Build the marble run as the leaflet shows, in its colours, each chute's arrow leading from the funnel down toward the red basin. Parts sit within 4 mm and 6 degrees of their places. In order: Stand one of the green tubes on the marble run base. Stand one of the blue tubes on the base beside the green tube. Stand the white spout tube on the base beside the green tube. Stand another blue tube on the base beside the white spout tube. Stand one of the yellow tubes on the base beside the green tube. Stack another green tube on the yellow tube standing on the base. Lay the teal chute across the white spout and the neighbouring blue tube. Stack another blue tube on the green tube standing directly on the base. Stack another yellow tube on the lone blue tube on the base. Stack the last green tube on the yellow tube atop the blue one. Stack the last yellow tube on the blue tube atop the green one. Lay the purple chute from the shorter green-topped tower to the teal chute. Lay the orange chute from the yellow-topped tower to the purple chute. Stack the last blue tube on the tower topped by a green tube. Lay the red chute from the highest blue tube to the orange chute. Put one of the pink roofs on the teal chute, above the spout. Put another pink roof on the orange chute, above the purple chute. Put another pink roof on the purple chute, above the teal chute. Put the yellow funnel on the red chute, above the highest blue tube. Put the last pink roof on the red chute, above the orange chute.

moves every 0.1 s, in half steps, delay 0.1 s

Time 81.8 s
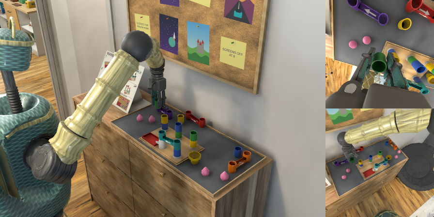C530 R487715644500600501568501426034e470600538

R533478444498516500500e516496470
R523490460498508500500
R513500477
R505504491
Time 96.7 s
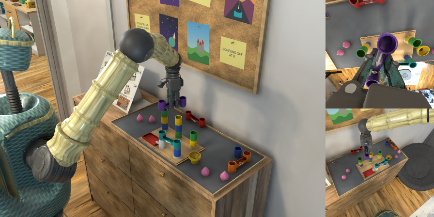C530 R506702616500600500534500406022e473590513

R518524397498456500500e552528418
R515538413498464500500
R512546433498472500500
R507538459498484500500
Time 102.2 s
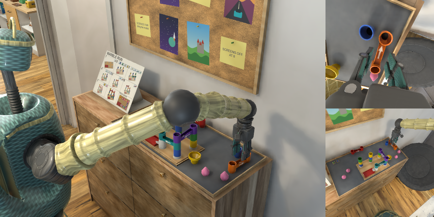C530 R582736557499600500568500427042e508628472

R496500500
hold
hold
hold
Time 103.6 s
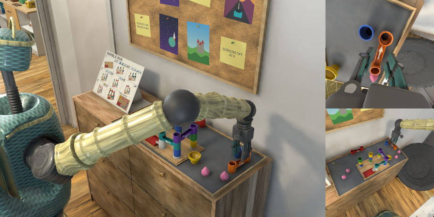C530 R582737557500600500568500427042e509628472

R498550500
R496540498e519534524
R496522500500500500460
R496510498500500500460
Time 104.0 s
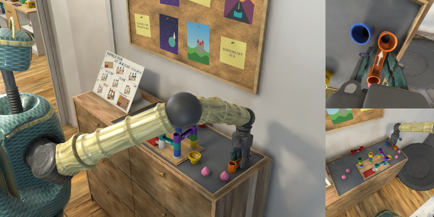C530 R582746557500600500568500427042e511631474

R498504500500500498460
hold
R496502500
hold
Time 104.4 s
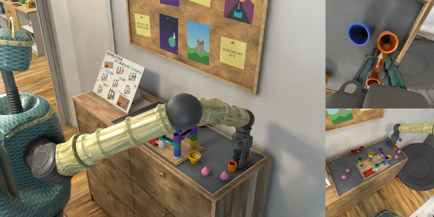C530 R582748557500600499568500427022e511632474

hold
R496490500
R496474500502502500500
R494448503500510500500
R487428508500520500500
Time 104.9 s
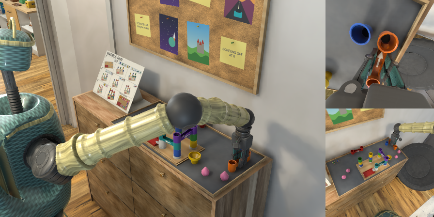C530 R582745557500600500568500426022e510631474

R474414519500530500500e483464524
R460412527498540500500e478458532
R451420538498546500500
R442430545500550500500
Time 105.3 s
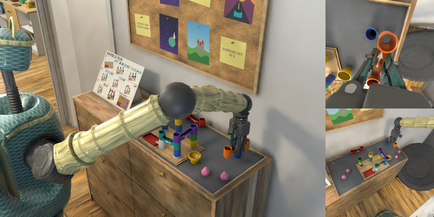C530 R577728561500600500549500413022e504620474

R437438553500554500500
R431444554500556502500e466456566
R429454558500556502500e466462568
R426460560500558500500e463462572
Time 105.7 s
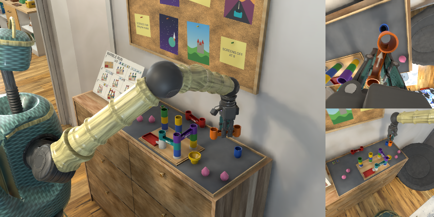C530 R564714572500600500511500401022e494606483

R426466560500558500500e458462578
R424468561500558500500e456466579
R420474563500556500500
R422478563500552500500
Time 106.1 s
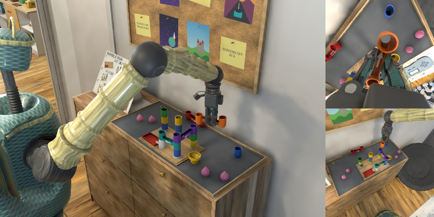C530 R548706586500600499466499406022e482595496

R424484563502548500500e456482579
R424488561502542500500e463490574
R433492552500532500500e468496567
R444496544500522500500e479502558
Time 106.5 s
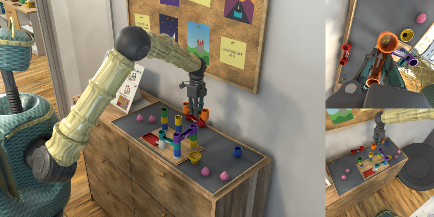C530 R531702600500600500434500425022e469587510

R460500529502514502500e490508545
R476502515502508502500e502510532
R489502505e511514524
Re514516518
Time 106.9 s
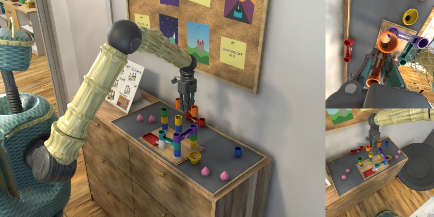C530 R522702607500600500425499434022e463584517

hold
hold
hold
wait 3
R497490496
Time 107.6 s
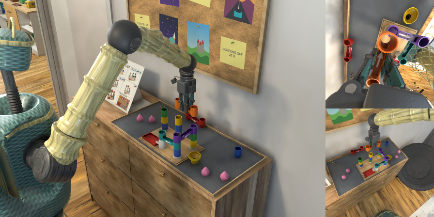C530 R522702607499600500425499434022e462584517

R497480492
R494488479
R496506469
R498534469500502498500e524516505
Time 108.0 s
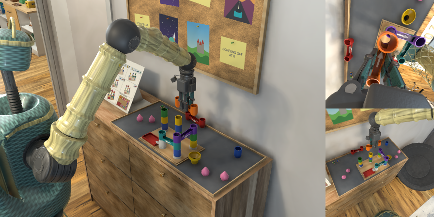C530 R521700605499600500425499434022e461583515

R497556477
R497556490
R496540498
R496526500
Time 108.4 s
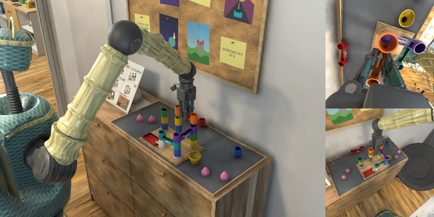C530 R521709601500600500425500434022e464584514

R496518498
R498514498
R498510498
hold
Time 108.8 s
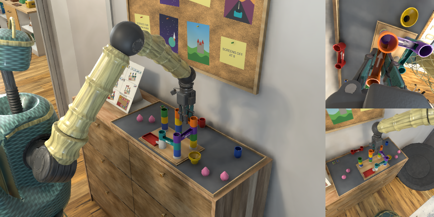C530 R521714601500600500425500434022e465586516

R498504498
hold
hold
R498502500500500500522
R498500500
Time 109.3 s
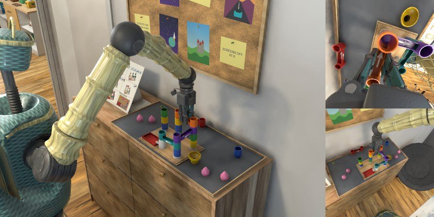C530 R521714601500600500425500434022e465586516

hold
R496496498
R496484498
R498468498500498500500e510506503
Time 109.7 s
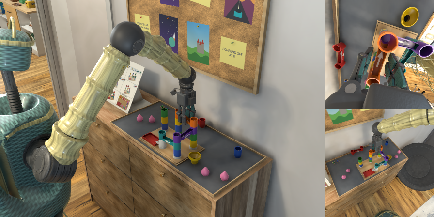C530 R521714601500600500425500434044e465586516

R502450498500492500500e509504491
R509438495500484500511e512504483
R528442485500474500500e529514475
R549456476500464500500e552526472
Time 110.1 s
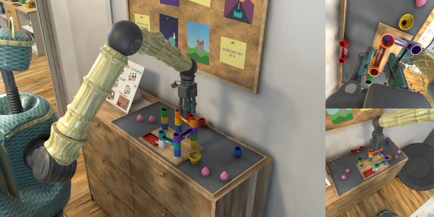C530 R523702600500600500431500428048e464584511

R574488469500450500500e576548471
R589518462500438500500e592566473
R593538461498430500500e598578474
R589548460498426500500e595582477
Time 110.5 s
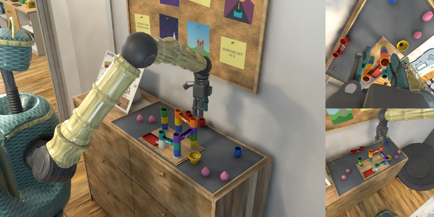C530 R540701593499600500466500406055e476590500

R583554462500424498500e589586479
R581558463500422498500e583590482
R581564465500422500500
R579566467500426500500
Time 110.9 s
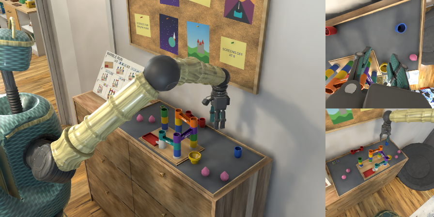C530 R560713585499600500525500403055e494606491

R575568467502432498500
R568568468502440498500
R557562475500454498500e547580512
R547554481500466498500
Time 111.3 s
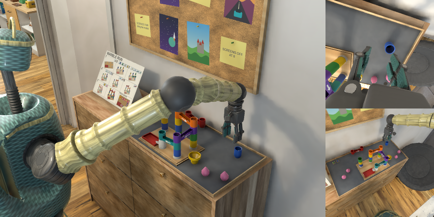C530 R577728578499600500568501427055e506623487

R527540489500478498500
R513526492500488498500
hold
hold
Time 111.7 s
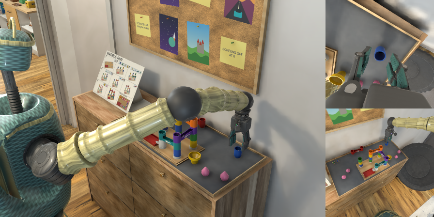C530 R583736575499600500578500437055e511632486

R496500502
hold
hold
hold
hold
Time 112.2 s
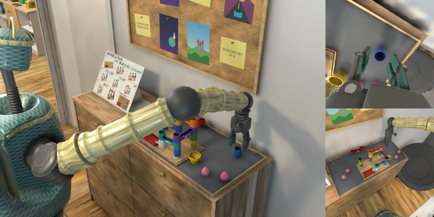C530 R583736576500600500578500437055e511632486

R498510500
R498524500
R500540500
R500548500
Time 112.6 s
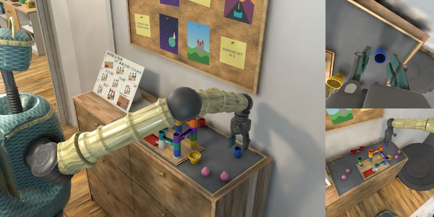C530 R583739576500600500578500437055e512633487

R498538500
R496524498500500500460
R496510498500500498460
R496504498500500498460
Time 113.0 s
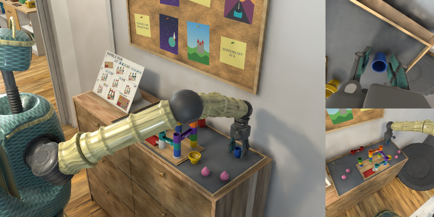C530 R583747576499600500578500437049e513636489

R498500500500500500461
R498500500
hold
hold
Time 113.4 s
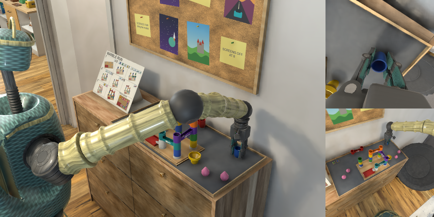C530 R583747576500600500578500437032e513636489

R490488503
R481476510e500504514
R465458520
R448446530
